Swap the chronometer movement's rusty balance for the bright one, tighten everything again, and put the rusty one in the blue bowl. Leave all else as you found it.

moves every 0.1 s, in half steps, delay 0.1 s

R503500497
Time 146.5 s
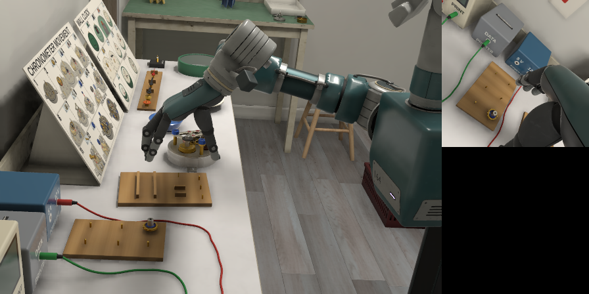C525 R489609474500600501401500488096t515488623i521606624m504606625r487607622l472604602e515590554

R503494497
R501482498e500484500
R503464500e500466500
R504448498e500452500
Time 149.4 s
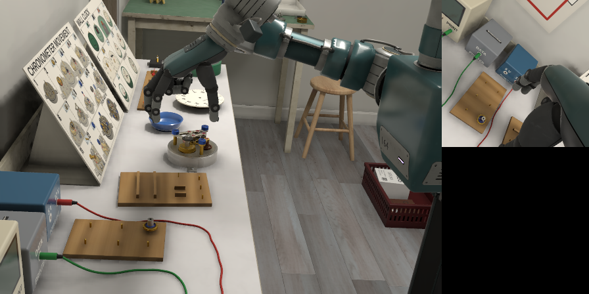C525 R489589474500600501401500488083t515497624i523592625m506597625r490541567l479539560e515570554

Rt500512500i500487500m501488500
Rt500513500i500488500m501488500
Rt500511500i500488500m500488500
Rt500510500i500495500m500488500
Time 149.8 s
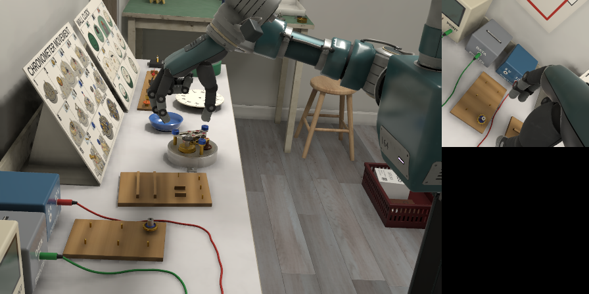C525 R489589474500600500401500488052t515512624i524577625m507581625r490541567l479539560e515569554

Rt500509500i500495500m500493500
Rt500503500i500496500m500495500
Rt500503500i500497500m500497500
Rr500500499
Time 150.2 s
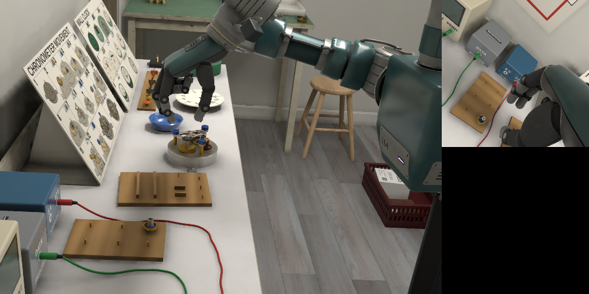C525 R489589474500600500401500488031t515523624i524569625m506570625r490541567l479539560e515569554

Rt501511498i499495499m500495498r500500498l500500498
Rt500501500i500499500m500499500r500499500l500499500
Rt500499500i500501500l500500501
Rt499497501r500500501l500500501
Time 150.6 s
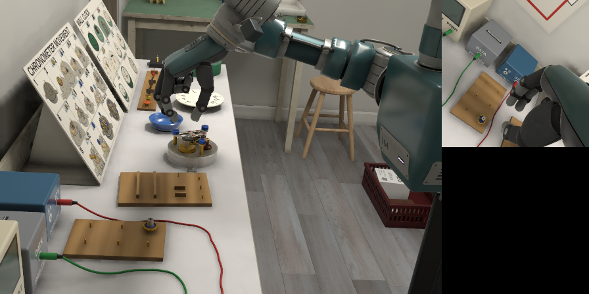C525 R489589474500600500401500488021t516529624i523565625m506566624r490540565l479539559e515569554

hold
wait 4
R505498497
hold
hold
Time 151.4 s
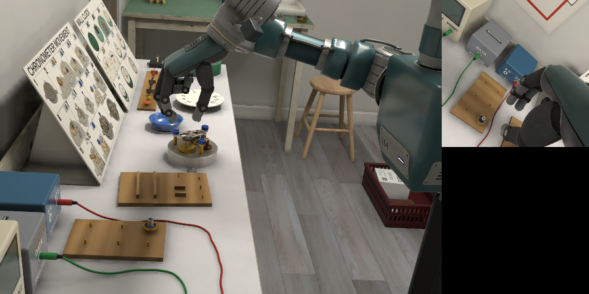C525 R489589474500600500401500488026t515526625i524567625m506567625r490540566l479539560e515569554

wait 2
R503500497
R505502494497500497500
R509506489494500495500e502498504
R515508486491500492500e502498507
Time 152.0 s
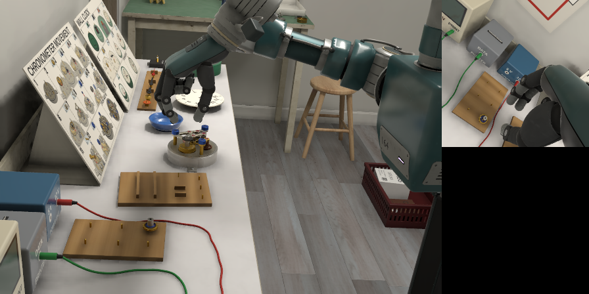C525 R490590473501600499401501488026t515526625i524567625m506567625r490540566l479539560e515570554

R520508483488500490500e502498510
R523512480486502485500e502496507
R527514475482502481500e504494511
R532514472480504477500e502500513
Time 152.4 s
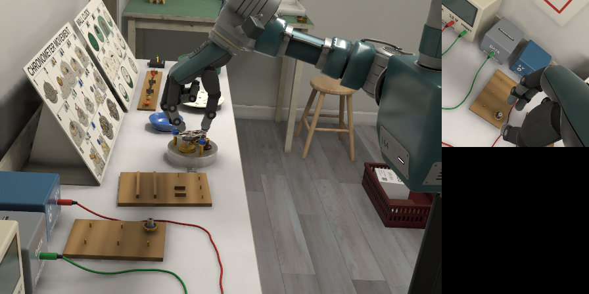C525 R493592470509599490401508488026t515526625i524567625m506567625r490540566l479539560e515569555

R538512472477506475500e504496511
R540510469475508471500e504496514
R546508468472510465500e506494518
R551506465470512461500e504500517
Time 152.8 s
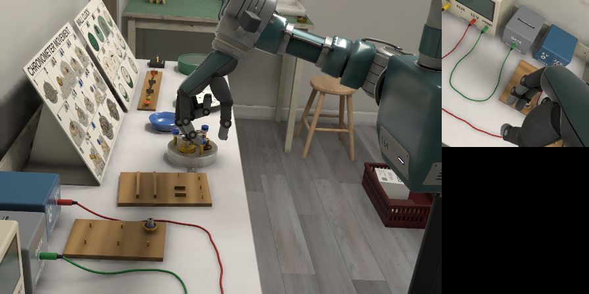C525 R501594463527593473404525490026t515526625i524567625m506567625r490540566l479539560e516567558

R554500465469516457500e506498518
R555494463468520451500e506496518
R554486465468524443500e507494519
R553480464467528437500e507496522
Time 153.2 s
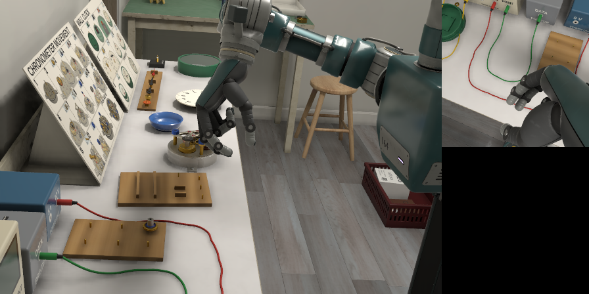C525 R513593455548572450415552492026t515526625i524567625m506567625r490540566l479539560e517566561

R549472465468532433500e509494523
R543462466468538427500e509494523
R533454468470542421500e509496523
R519446472473546415500e510496525
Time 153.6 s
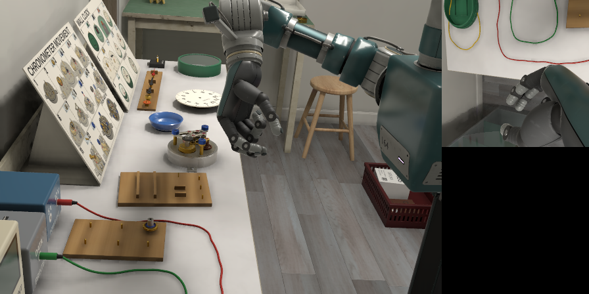C525 R522585447558530424447585493026t515526625i524567625m506567625r490540566l479539560e519564565

R503442476472548410500e512496526
R486440480475552404500e512496529
R468442485476556400500e512496526
R451446487475560394500e510498522
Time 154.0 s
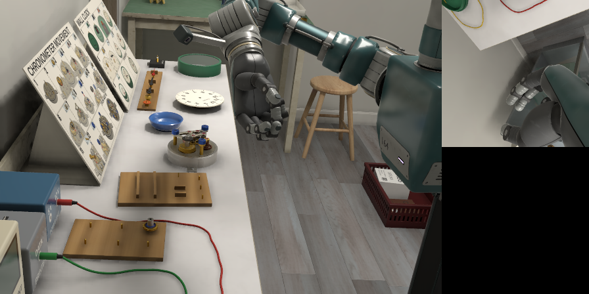C525 R520572442531483406505599484026t515526625i524567625m506567625r490540566l479539560e521563570

R442460484476558397500e505504515
R440476480473556406500e499508502
R438494480474554414500
R437510485477554417500
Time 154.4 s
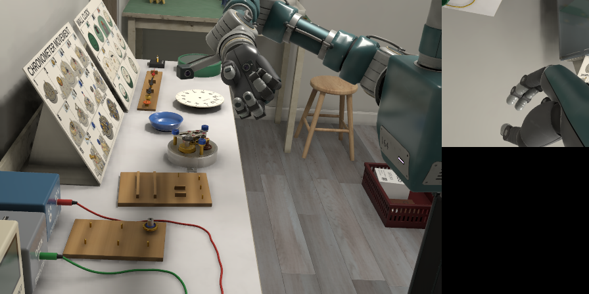C525 R506564439472464411555571455026t515526625i524567625m506567625r490540566l479539560e523562572

R433524495478554415500
R431540506480556416500
R433558519480560416500
R437572530480562419500e492512488
